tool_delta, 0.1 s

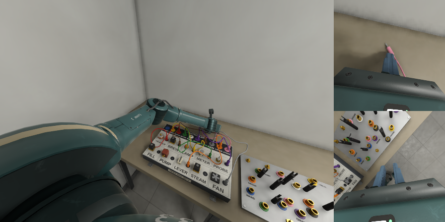R 381 353 9, 23 97 12, 44 0 -90, 22. L 292 512 556, 36 67 65, 87 1 -50, 0. Base. Head 40 34. Camera 540, 0 56 83, 100 0 0

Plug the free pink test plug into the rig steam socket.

R500500500 L514500487500500500501 B500500500
